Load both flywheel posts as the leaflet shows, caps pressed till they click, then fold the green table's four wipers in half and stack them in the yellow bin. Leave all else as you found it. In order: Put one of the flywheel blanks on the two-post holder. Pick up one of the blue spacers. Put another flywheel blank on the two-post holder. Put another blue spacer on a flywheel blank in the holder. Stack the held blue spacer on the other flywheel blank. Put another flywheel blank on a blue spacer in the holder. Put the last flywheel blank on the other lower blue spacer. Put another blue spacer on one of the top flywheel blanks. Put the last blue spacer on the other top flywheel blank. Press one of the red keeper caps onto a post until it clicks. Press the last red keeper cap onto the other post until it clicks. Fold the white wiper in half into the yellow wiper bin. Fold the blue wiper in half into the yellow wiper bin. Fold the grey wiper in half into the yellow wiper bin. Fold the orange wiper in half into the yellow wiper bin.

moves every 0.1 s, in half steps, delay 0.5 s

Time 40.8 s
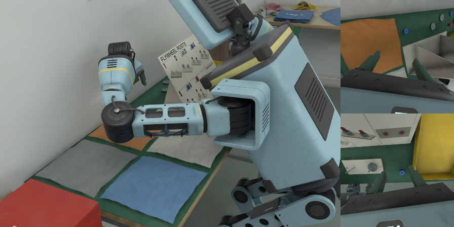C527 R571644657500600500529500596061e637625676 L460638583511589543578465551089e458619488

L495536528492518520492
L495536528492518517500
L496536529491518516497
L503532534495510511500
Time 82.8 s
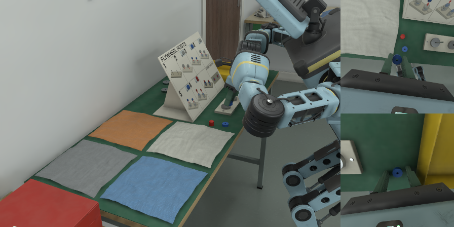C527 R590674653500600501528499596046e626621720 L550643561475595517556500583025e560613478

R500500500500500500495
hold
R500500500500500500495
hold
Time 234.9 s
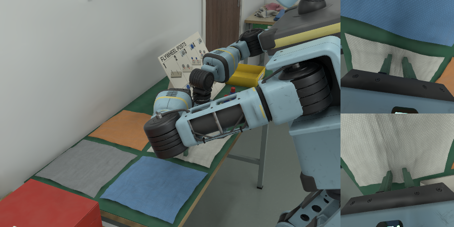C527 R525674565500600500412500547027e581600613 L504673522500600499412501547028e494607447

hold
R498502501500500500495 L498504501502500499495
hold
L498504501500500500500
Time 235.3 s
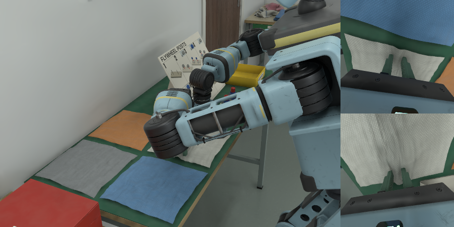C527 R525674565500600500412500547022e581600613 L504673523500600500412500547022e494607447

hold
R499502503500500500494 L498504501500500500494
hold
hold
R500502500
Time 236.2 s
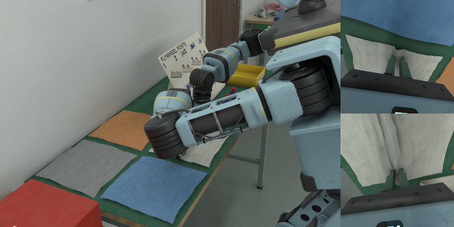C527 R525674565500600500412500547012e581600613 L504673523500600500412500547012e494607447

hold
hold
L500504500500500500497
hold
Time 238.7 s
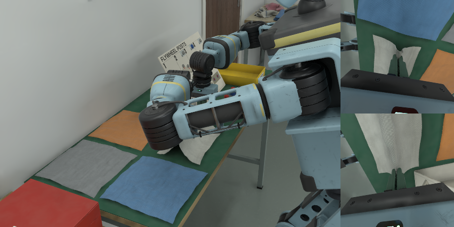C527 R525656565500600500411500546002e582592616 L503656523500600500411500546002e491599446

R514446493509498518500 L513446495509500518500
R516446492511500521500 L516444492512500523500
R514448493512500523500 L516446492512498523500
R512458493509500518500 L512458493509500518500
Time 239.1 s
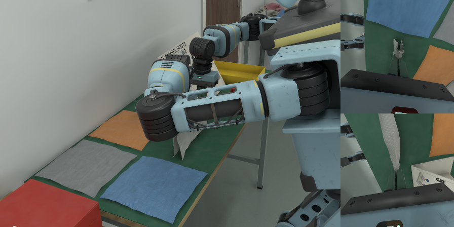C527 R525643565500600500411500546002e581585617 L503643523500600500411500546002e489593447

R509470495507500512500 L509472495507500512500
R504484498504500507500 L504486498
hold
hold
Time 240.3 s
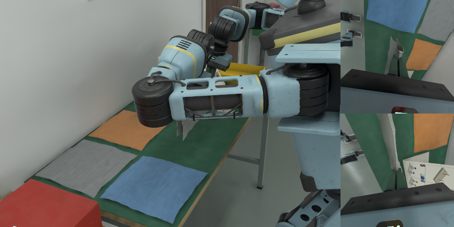C527 R530624563478597512414475544002e584575619 L508624520479597511414476544002e487583445

E455488
E422480
E392472
E368466
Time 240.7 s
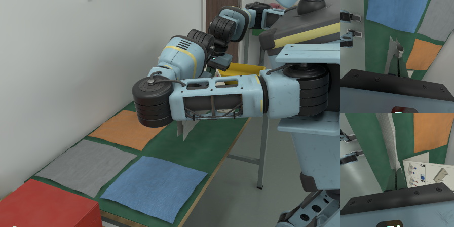C527 R530624563478597512414475544002e584575619 L508624520479597511414476544002e487583445

E353462
E348461
E353462
E368466
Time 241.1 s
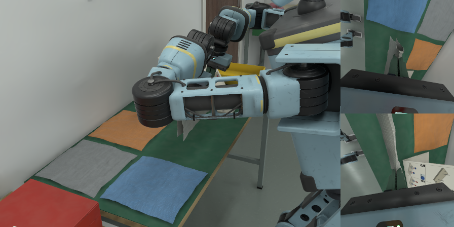C527 R530624563478597512414475544002e584575619 L508624520479597511414476544002e487583445

E392472
E424480
E457489
hold
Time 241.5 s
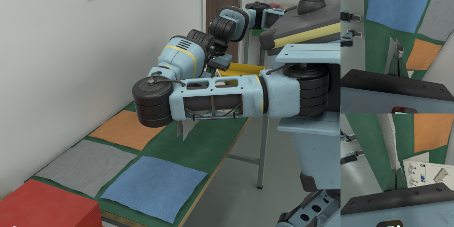C527 R530624563478597512414475544002e584575619 L508624520479597511414476544002e487583445

hold
hold
hold
hold
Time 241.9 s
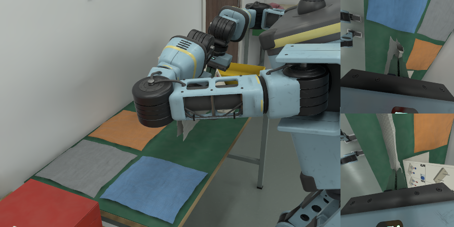C527 R530624563478597512414475544002e584575619 L508624520479597511414476544002e487583445

hold
E504500
E520504
E547509
E580516
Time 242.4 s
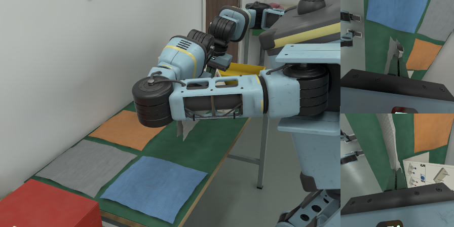C527 R530624563478597512414475544002e584575619 L508624520479597511414476544002e487583445

E610522
E634527
E647529
E648529
E638528
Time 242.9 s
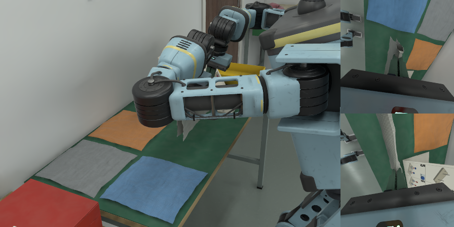C527 R530624563478597512414475544002e584575619 L508624520479597511414476544002e487583445

E618524
E589518
E554511
hold
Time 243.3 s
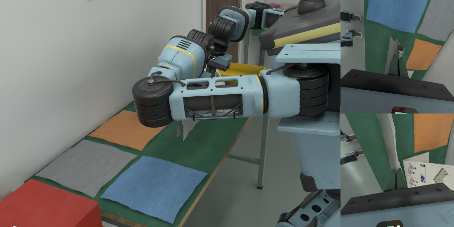C527 R530624563478597512414475544002e584575619 L508624520479597511414476544002e487583445

hold
hold
hold
hold
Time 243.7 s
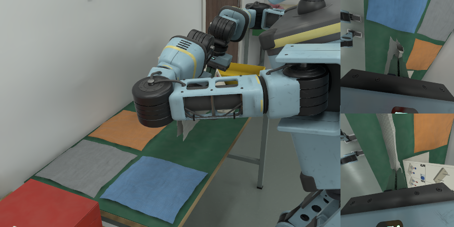C527 R530624563478597512414475544002e584575619 L508624520479597511414476544002e487583445

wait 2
B500499500
B499498501
B499497502
B498496502
B498494503
B497493504
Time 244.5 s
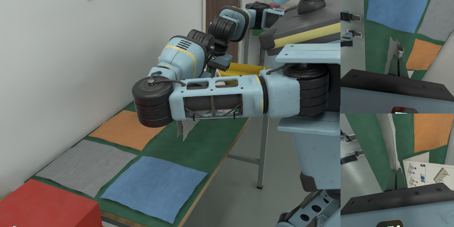C527 R530624563478597512414475544002e584575619 L508624520479597511414476544002e487583445

B497492504
B496491504
B496489505
B495488506
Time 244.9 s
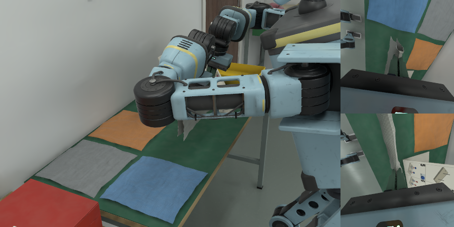C527 R530624563478597512414475544002e584575620 L509624521479597511413476544002e489583446

B495487507
B494486508
B494484508
B494483508
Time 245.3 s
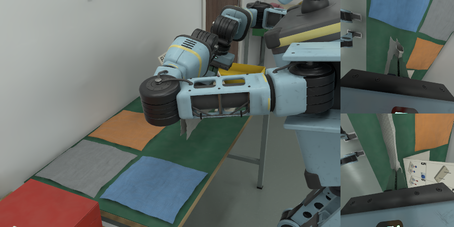C527 R532624565478597511413475543002e586575622 L511624522479597511413476543002e492583447

B493482509
B492481510
B492480511
B492479511
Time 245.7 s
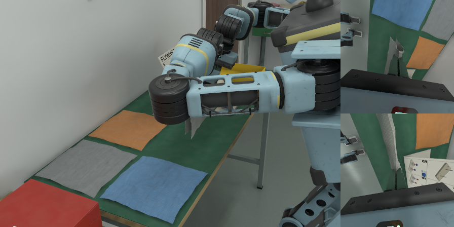C527 R535624567478597511412475541002e587575626 L515624524478597510412476541002e498583448

B491478511
B491476512
B491475513
B490474513
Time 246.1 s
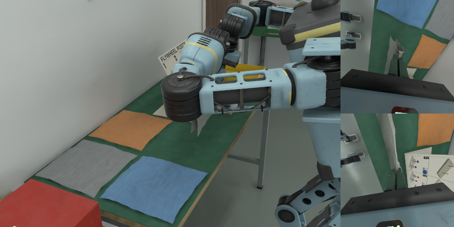C527 R540624571478597510411475539002e590575631 L520624527478597509411476539002e505583451

B489474513
B489473514
B489471515
B489470515
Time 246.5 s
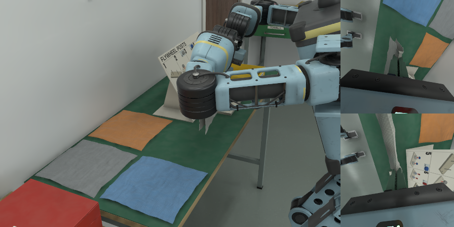C527 R545624575477597510410475535002e593575637 L527624531478597509410476536002e515583454

B489470515
B488469516
B488468517
B487467517
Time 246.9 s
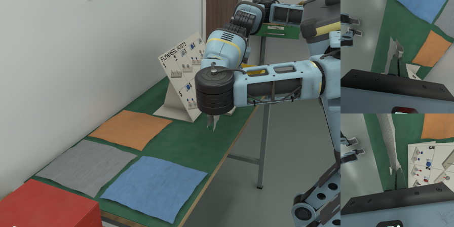C527 R551624581477597509408475532002e596575644 L535624536477597508408476532002e525583458

B487466517
B487466517
B487465518
B486464518
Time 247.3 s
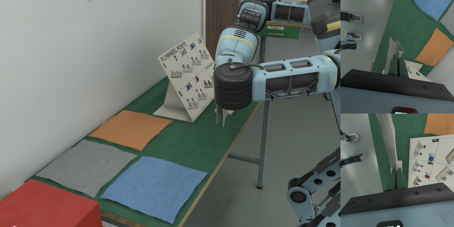C527 R557624588476597507407475527002e599575653 L543624542477597507407476527002e538583464

B486464519
B486463519
B486463519
B485462519
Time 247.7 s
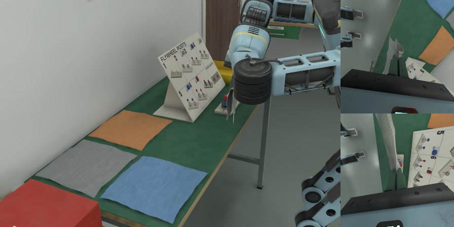C527 R564624595476597506406475522002e602575663 L552624549477597505406476522002e551583471

B485461520
B485461520
B485461520
B485461520
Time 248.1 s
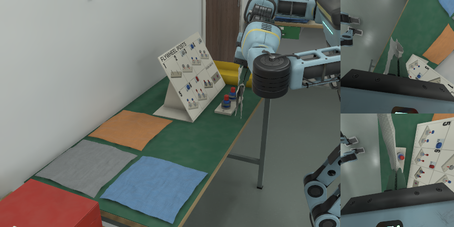C527 R570624604476597505405475517002e605575674 L562624557476597504404476517002e565583479

B485460520
B485460521
B485459521
B485459521
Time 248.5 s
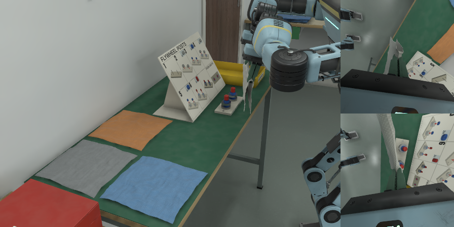C527 R577624614475597503404475511002e607575686 L571624566476597503404476511002e579583489

B485459520
B484459521
B484459521
B484459521
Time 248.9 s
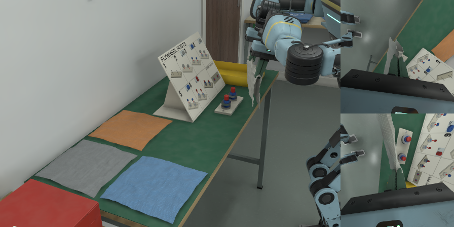C527 R582624623475597502403475506002e609575698 L579624575476597501403476506002e593583499

B485459521
B485459521
B485459521
B484460521
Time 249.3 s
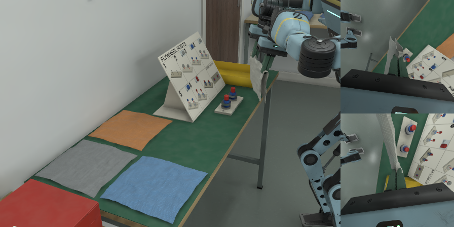C527 R588624635475597500403475499002e610575710 L589624587476597500403476499002e607583511

B484460520
B485460520
B485460520
B485460521
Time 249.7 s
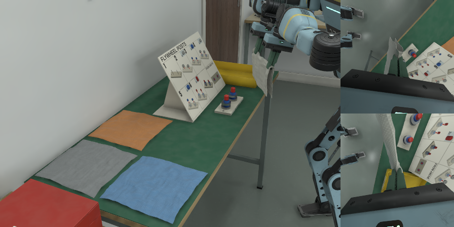C527 R593624647475597498403475492002e609575723 L597624599476597498403476492002e620583524

B485460520
B485461520
B485462520
B486462520
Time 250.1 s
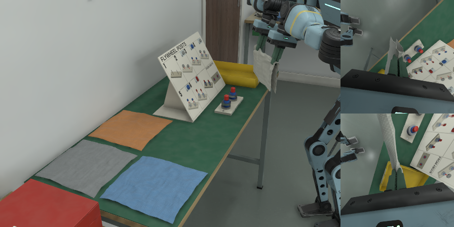C527 R598624658475597497404475486002e609575735 L604624611476597497404476486002e631583538

B486462519
B486463518
B486464518
B486464519
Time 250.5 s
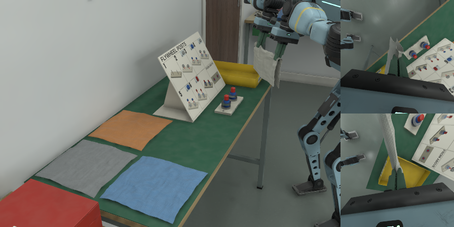C527 R601624670476597495405475480002e607575748 L610624623476597495405476480002e642583552

B486465518
B487465518
B487466517
B487467517
